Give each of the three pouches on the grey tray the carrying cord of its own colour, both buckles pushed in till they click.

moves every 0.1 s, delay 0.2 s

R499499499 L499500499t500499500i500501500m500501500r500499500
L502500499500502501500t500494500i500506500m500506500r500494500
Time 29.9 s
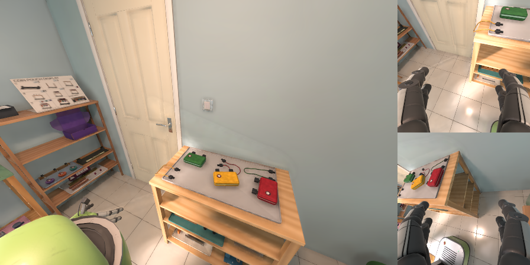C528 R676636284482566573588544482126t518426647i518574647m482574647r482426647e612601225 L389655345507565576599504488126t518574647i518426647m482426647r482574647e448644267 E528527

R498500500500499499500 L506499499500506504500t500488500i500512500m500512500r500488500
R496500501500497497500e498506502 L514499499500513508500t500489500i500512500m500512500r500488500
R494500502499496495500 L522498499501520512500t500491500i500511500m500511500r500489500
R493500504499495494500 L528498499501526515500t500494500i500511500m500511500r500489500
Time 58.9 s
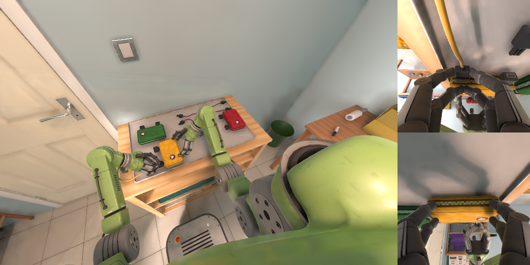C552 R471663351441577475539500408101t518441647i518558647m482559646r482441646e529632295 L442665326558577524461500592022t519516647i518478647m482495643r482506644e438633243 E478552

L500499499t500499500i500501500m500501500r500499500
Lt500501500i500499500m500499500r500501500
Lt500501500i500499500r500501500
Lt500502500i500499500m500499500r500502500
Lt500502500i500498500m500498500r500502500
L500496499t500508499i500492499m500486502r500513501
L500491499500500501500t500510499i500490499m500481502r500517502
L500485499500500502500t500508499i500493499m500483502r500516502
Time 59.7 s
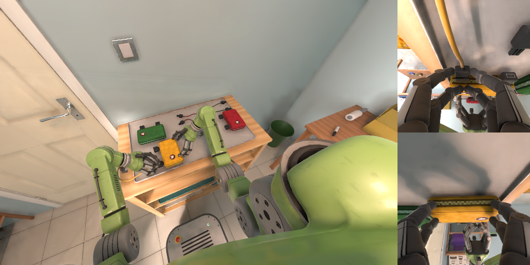C552 R471663351441577475539500408103t519441647i518559647m482559646r482441646e529632295 L442665326558577524461500592029t519520648i518475647m482492644r482509644e438632243 E478552

L500480499499500502500i500498500m500489501r500510501
L500479499499500502500i500502500r500505501
L501482499499500502500i500504500m500497501
L501488499i500504500r500502500
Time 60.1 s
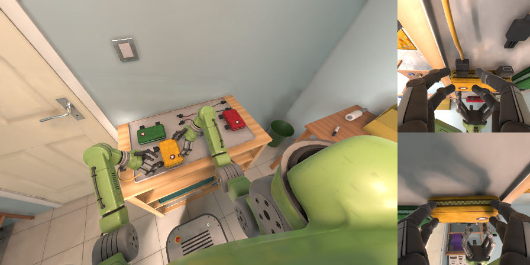C552 R471663351441577475539500408103t519441647i518559647m482559646r482441646e529632295 L441658326556579524461500592045t519529646i518468646m482473646r482527646e438629244 E478552

Lr500501500
L500498499
hold
hold
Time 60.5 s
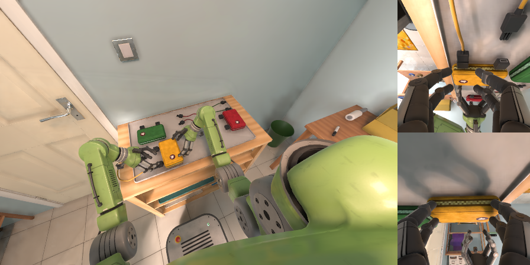C552 R471663351441577475539500408103t519441647i518559647m482559646r482441646e529632295 L442655326555580523461500592041t519529646i518471646m482472647r482528647e438628244 E478552

L494500502t500502500i500498500m500498500r500502500
L486500506
L475500512r500502500
L466500516500499500500
L462500517
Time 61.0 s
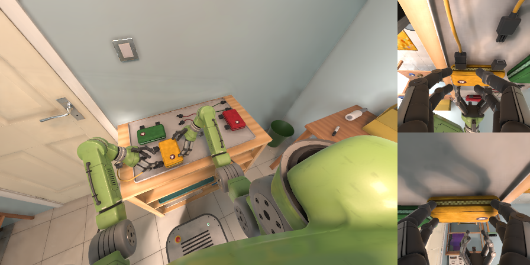C552 R471663351441577475539500408103t519441647i518559647m482559646r482441646e529632295 L436655329556580523461500592044t519530646i518470646m482470647r482530647e435627248 E478552

L463499516501498501500
L471499513
L480499508
L491499503
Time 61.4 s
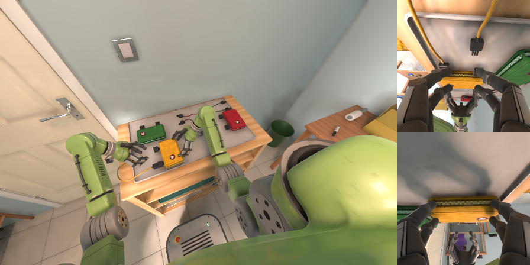C552 R471663351441577475539500408103t519441647i518559647m482559646r482441646e530632294 L423655335555580524460500591045t519531646i518470646m482470647r482530647e427623256 E478552

hold
hold
L501506500
L501513500
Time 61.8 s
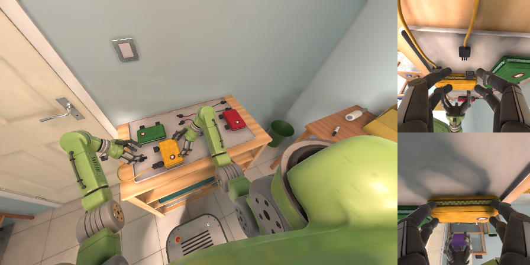C552 R471663351441577475539500408103t519441647i518559647m482559646r482441646e530632294 L419655337555580525459500591045t519531646i518470646m482470647r482530647e426623258 E478552

L501520500
L501523500
L501523499500499500500
L501519499
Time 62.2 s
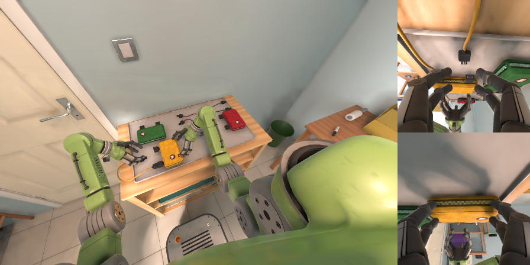C552 R471663351441577475539500408103t519441647i518559647m482559646r482441646e530632294 L419661337555580525459500591045t519531646i518470646m482470647r482530647e426626257 E478552

L500514499
L500509499
hold
L501501499
